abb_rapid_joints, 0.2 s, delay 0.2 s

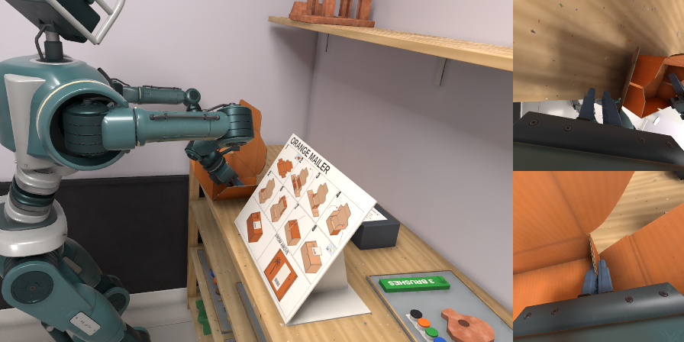R joints 90 10 -119 96 38 -76 116, 539 -32 854, 72 -13 -68, -18 -98 0, 3. L joints 66 48 -66 59 105 -83 -5, 552 310 867, -1 -53 -85, -19 -83 52, 15. Torso joints 375. Base. Camera -115 -1083 1408, 51 77 -37, 85 -53 8
T_ROB_R: MoveAbsJ [89.8,10.2,-118.5,96.5,38.3,-76.0,116.2], vmax, fine, tool0;
T_ROB_R: g_MoveTo 2.7;
T_ROB_L: MoveAbsJ [65.8,47.6,-65.9,59.1,105.1,-83.0,-5.5], vmax, fine, tool0;
T_ROB_L: g_MoveTo 14.7;
Set_torso [374.9];
Set_base [0.0,0.0,0.0];

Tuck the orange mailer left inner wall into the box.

T_ROB_R: MoveAbsJ [88.9,10.1,-119.4,96.1,37.3,-75.4,116.7], vmax, fine, tool0;
T_ROB_R: g_MoveTo 5.1;
T_ROB_L: MoveAbsJ [62.3,44.7,-61.2,55.4,114.1,-85.6,-8.9], vmax, fine, tool0;
T_ROB_L: g_MoveTo 19.6;
